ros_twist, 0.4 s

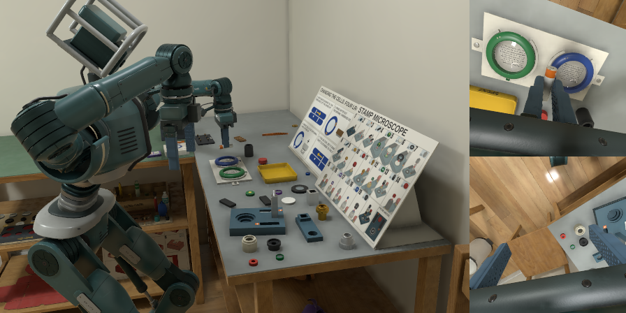R 343 -241 288, 0 -1 -100, 0 100 -1, 110. L 289 396 105, 1 1 -100, -42 91 0, 13. Base. Camera 659 -1148 616, -20 92 -33, 98 19 -5

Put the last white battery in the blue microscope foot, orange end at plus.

right_twist: {linear: {x: 0.000, y: 0.000, z: 0.000}, angular: {x: 0.00, y: 0.00, z: 0.00}}
right_gripper: {position: 0.110}
left_twist: {linear: {x: 0.060, y: -0.235, z: 0.026}, angular: {x: 0.01, y: 0.01, z: -0.14}}
left_gripper: {position: 0.010}
cmd_vel: {linear: {x: 0.000, y: 0.000}, angular: {z: 0.000}}
